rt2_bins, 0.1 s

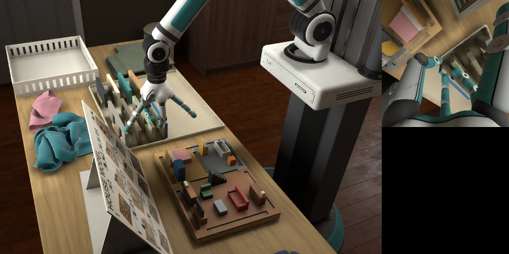R 579 -39 112, 0 2 -100, -2 -100 -2, 32, tips 0 -24 147, 112 -36 130, 14 20 146, -14 19 147, -112 -36 130. Base. Camera 920 954 867, -34 -73 -60, -92 40 3

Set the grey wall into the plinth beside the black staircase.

0 137 119 128 127 128 98 203 128 128 128 128 128 128 128 128 128 128 128 128 128 128 128 128 128 128
